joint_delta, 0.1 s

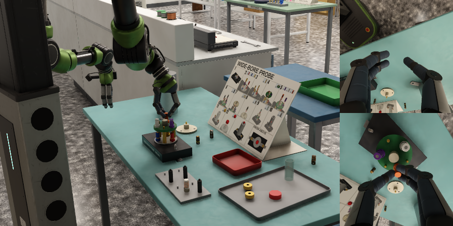R joints -49 21 58 -38 -92 -70, 450 95 895, 0 0 -100, -53 85 0, 2, tips 0 -10 144, 12 8 146, -12 10 146. L joints 25 -15 99 -21 -48 -146, 373 392 885, 0 -1 -100, 64 77 0, 30, tips 0 24 145, 12 -23 146, -12 -22 146. Torso joints 816. Base. Camera -549 -1254 1511, 56 75 -34, 79 -61 -5

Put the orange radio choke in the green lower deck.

R500503485499510508498t500506497i500496498m500494497 L500500500500500500501t500499500i500500500m500500500 B500500500
